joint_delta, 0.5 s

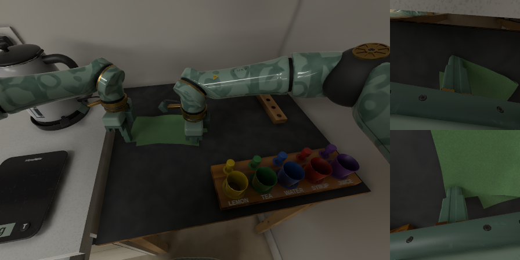R joints 101 8 -109 85 -112 86 -38, 485 2 893, 3 -1 -100, 100 0 3, 0. L joints 93 42 -96 92 -120 104 108, 492 224 895, -16 -1 -99, 99 0 -16, 0. Torso joints 303. Base. Head 0 50. Camera 157 0 1334, 64 0 -77, 0 -100 0

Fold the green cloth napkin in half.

R503511499567484499557501 L493539504589490501549501 B500500500 E500500
